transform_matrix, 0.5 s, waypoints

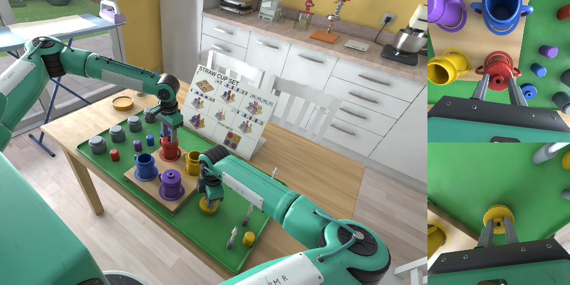R 516 -106 47, 0 0 -100, -59 -81 0, 23. L 599 164 129, 0 -1 -100, 9 100 -1, 40. Base. Camera 131 -329 721, 63 39 -67, 60 -80 10
right matrix: 0.809 -0.587 0.004 0.516 -0.587 -0.809 -0.005 -0.106 0.006 0.001 -1.000 0.047; gripper: 0.023
left matrix: -0.996 0.094 -0.002 0.599 0.094 0.996 -0.005 0.164 0.001 -0.005 -1.000 0.129; gripper: 0.040
base: 0.000 0.000 0.000

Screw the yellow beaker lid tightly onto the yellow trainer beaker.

right matrix: 0.996 0.090 0.002 0.552 0.090 -0.996 0.001 -0.054 0.002 0.000 -1.000 0.127; gripper: 0.000
left matrix: -0.688 -0.726 0.002 0.625 -0.726 0.688 -0.004 0.196 0.001 -0.004 -1.000 0.149
